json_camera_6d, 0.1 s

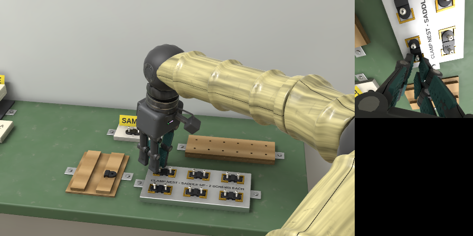R -51 85 1145, -14 77 62, -65 40 -65, 13. Camera 1533, 0 -84 -54
{"arm": {"position": [-0.051, 0.085, 1.145], "rotation": [0.751, 0.489, -0.444, -0.646, 0.404, -0.648], "gripper": 0.013}}

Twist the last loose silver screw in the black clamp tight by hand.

{"arm": {"position": [-0.055, 0.088, 1.140], "rotation": [0.947, 0.292, -0.133, -0.273, 0.513, -0.814], "gripper": 0.013}}
